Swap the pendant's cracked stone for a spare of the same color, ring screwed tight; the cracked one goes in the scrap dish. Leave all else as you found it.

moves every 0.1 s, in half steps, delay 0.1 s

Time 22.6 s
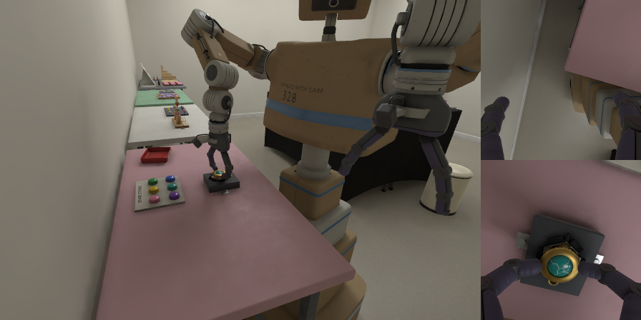C524 R485590427500600500430499571039t500470631i500527631e470484466 L560548338500600500438500578126t500575646i500426647e614467341

R503498501499396498500e496506501
R503496501499406498500
R503494501500422500500e500500500
R503494501500440500500
R501494502500458500500e494506502
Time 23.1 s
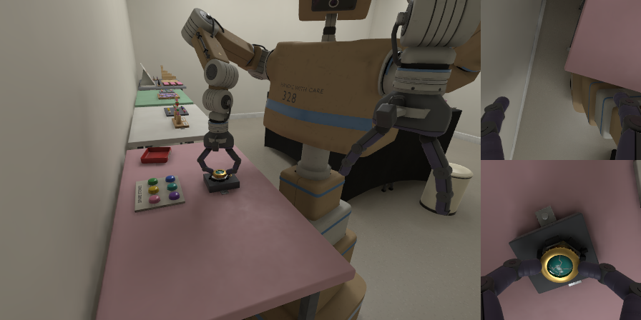C524 R485590427500600500400500498039t500470631i500527631e470483467 L561548338500600500438500578126t500575646i500426647e614467341

R500496504500478500500
Rt500510495i500483492
Rt500506497i500489495
hold
R501494502
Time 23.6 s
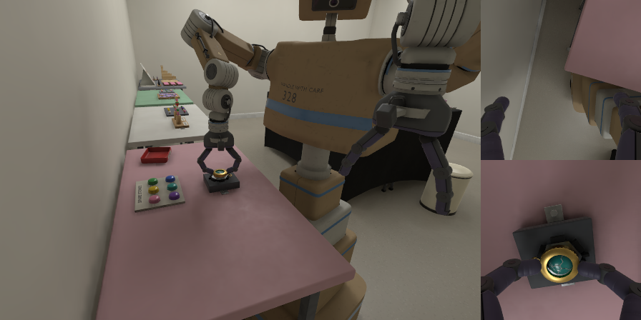C524 R485590427500600500401500488040t500470631i500526630e469484467 L561548338500600500438500578126t500575646i500426647e614467341

R501482502
R497472510
R485470538
R474476570
R468488588
